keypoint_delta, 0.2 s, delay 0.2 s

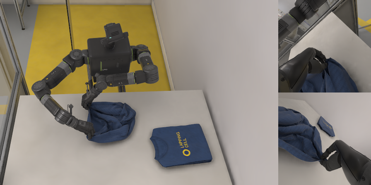R -179 1572 990, 22 97 -9, 97 -23 -2, 0, tips 15 33 124, 21 47 124, 8 49 126, -13 47 122, -27 49 110. L -205 1572 1216, 11 99 -3, 96 -10 24, 1, tips 15 -51 122, 21 -69 125, 5 -65 126, -13 -62 121, -28 -64 109. Base. Camera 2465, 6 76 65, 100 -8 0

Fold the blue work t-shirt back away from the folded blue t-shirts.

R444538491494502506495503507t504533485i498483491m497490494r500500500l500500500 L442539492495500501504500504t504476486i500515495m500511496r500500500l500500500 B500500500
